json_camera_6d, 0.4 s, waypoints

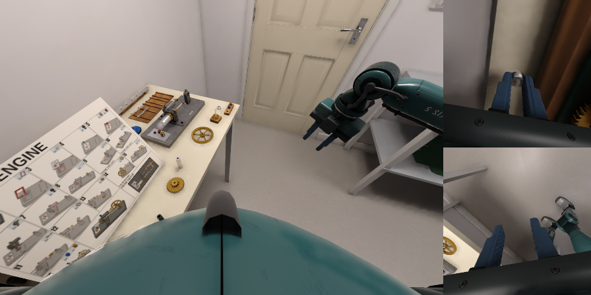R 280 -19 512, -15 55 82, 63 69 -35, 38. L -770 279 381, 0 64 77, 93 28 -23, 16. Base. Head 0 50. Camera 558, 0 -64 -77
{"right": {"position": [0.280, -0.019, 0.512], "rotation": [0.761, -0.462, 0.456, 0.631, 0.693, -0.351], "gripper": 0.038}, "left": {"position": [-0.770, 0.279, 0.381], "rotation": [0.366, -0.712, 0.599, 0.931, 0.281, -0.234], "gripper": 0.016}, "base": [0.000, 0.000, 0.000], "head": [0.001, 0.874]}

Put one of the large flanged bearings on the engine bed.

{"right": {"position": [0.173, -0.036, 0.490], "rotation": [0.282, -0.793, 0.540, 0.914, 0.392, 0.099], "gripper": 0.038}, "left": {"position": [-0.755, 0.230, 0.321], "rotation": [0.383, -0.712, 0.589, 0.924, 0.296, -0.242], "gripper": 0.000}, "base": [0.000, 0.000, 0.000], "head": [0.002, 0.874]}
